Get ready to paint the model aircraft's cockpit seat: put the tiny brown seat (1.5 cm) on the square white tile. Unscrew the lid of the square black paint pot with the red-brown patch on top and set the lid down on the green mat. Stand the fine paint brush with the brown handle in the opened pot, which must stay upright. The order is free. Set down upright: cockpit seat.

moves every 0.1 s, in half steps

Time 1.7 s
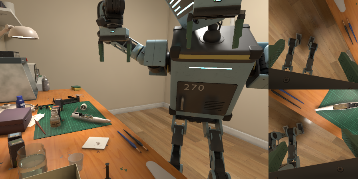C511 R480505419500600499404501529110e462466492 L555494366500600500404500527110e629460362

R500500500500500500497
R492506501500508500500
R479514502500522500493
R455530505500544500500
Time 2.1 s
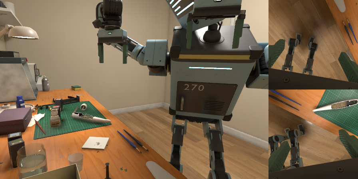C511 R476507419500600499408501540100e461467493 L555494366500600500404500527110e629460362

R428548508500568500492
R411558511500586500500e509508526
R406562512502592501492
R405564513502596501500
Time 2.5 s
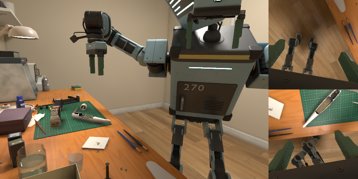C511 R457520422501600500452500588084e462469498 L555494366500600500404500527110e629460362

R403566512502596501492
R401566511502596501500
R401564511499596502492
R401564511499596502500
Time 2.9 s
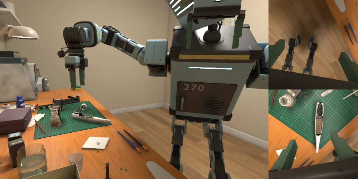C511 R435535425501600500524500597068e462468497 L555494366500600500404500527110e629460362

R401566511500596503493
R403566509502594501500
R407562510500590500497
R425550508500574503500
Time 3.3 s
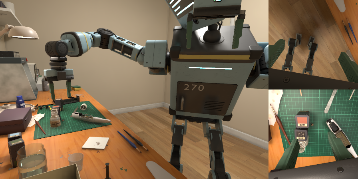C511 R414549428501600500580499560058e457473490 L555494366500600500404500527110e629460362

R449534506500550503500
R472516502499526502500
R488506499499510502500
hold
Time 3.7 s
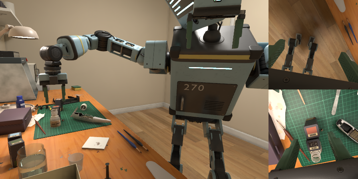C511 R409552428500600500590500544058e454477487 L555494366500600500404500527110e629460362

hold
R500500500500500500495
R498510503
R495522507500498500494
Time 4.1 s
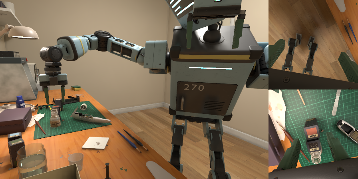C511 R409554429500600500590500545047e454477487 L555494366500600500404500527110e629460362

R495530507
R497536505500500500497
R499536502
R499532502
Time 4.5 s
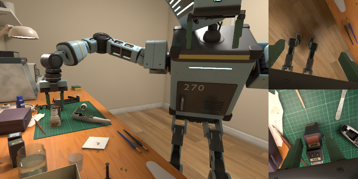C511 R408561430500600500589500545044e453480487 L555494366500600500404500527110e629460362

R500522500
R500512500
R500506500
hold
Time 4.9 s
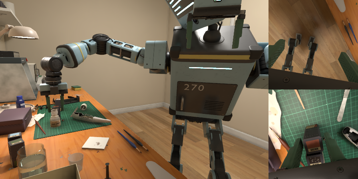C511 R408564430500600500589500545044e453482486 L555494366500600500404500527110e629460362

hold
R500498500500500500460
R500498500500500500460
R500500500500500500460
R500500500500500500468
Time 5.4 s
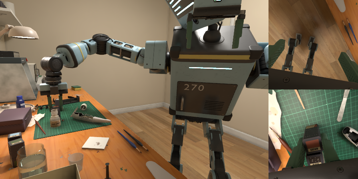C511 R408563430500600500589500545031e453482486 L555494366500600500404500527110e629460362

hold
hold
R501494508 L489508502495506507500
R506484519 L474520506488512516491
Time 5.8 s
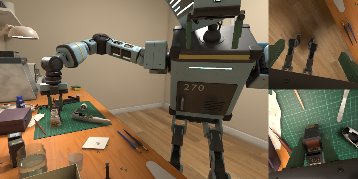C511 R408563430500600500589500545031e453481487 L554495366498600499404499529110e629460362

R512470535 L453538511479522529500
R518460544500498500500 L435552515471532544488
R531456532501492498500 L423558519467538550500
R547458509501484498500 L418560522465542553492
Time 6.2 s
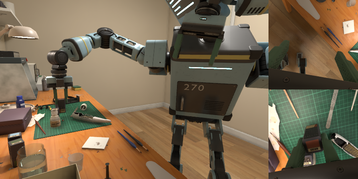C511 R412555438500600500588500547032e459471492 L541505370467593483417480552094e632466358

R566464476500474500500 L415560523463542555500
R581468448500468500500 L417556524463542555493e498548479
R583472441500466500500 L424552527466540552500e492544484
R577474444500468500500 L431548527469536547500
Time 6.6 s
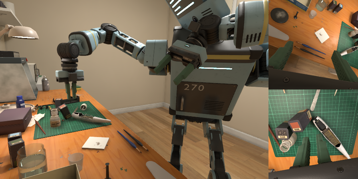C511 R429548429499600500575501566007e462466493 L523517375428566478448471580079e631476353

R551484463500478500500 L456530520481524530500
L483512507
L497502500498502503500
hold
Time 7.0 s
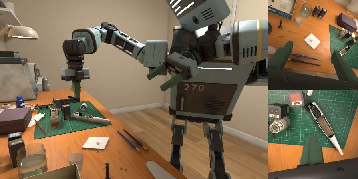C511 R435546424499600500568500573000e462465492 L517521378418554481461472588079e630483351

hold
R496502502500488500510
R488504506500472500515 L500500500
R477508511500452500500
